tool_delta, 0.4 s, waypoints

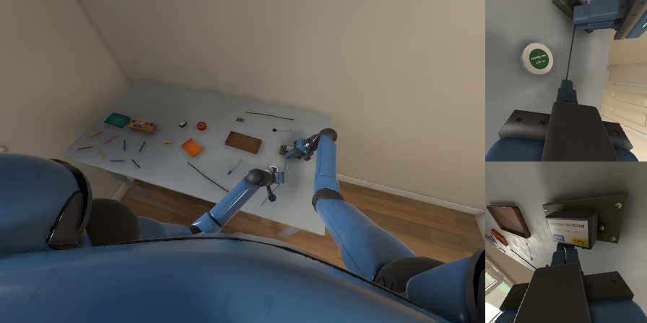R 247 752 478, -57 82 8, 79 57 -24, 8. L 193 747 344, 62 71 33, 78 -57 -24, 0. Base. Camera 1590, 0 86 51, 100 0 0

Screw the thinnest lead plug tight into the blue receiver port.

R500500501498500500515 L500500499500500500501 B500500500
